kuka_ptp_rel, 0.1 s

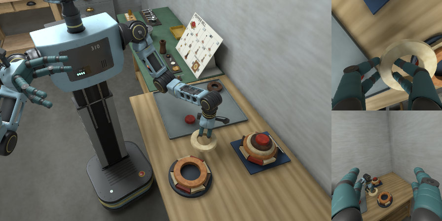R joints 36 36 17 143 -97 78 -72, 398 -153 607, 65 76 -7, 75 -65 -11, 112, tips 19 -66 131, 19 66 131, -19 66 131, -19 -66 131. L joints 21 16 5 88 10 -113 123, 475 359 113, -5 5 -100, 64 -77 -7, 25, tips 18 20 130, 19 -21 130, -19 -20 131, -19 21 130. Torso joints 821. Base. Camera 957 -162 984, -59 36 -72, 54 84 -2

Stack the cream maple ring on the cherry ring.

L: PTP_REL {A1 2.70, A2 -2.11, A3 -2.85, A4 -3.73, A5 -1.19, A6 1.24, A7 2.62}
L: GRIP(9.9)
